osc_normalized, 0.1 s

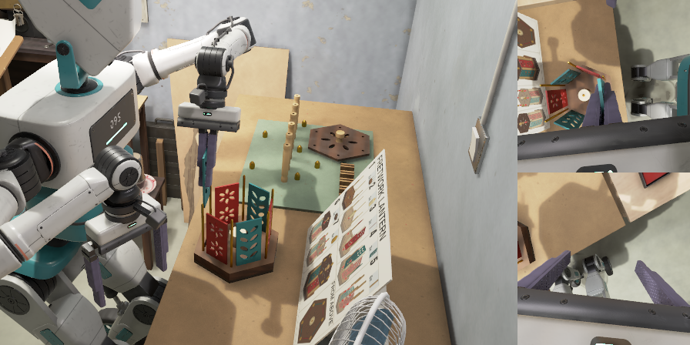R 318 -299 148, 0 0 -100, -50 -87 0, 128. L 368 -24 209, 5 -34 -94, -99 -14 0, 3. Base. Camera 735 -1008 948, -20 80 -56, 96 27 4

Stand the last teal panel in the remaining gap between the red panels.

[0.000, 0.000, 0.000, 0.000, 0.000, 0.000, -1.00, 0.001, -0.002, -0.140, 0.000, 0.000, 0.000, 1.00, 0.000, 0.000, 0.000]
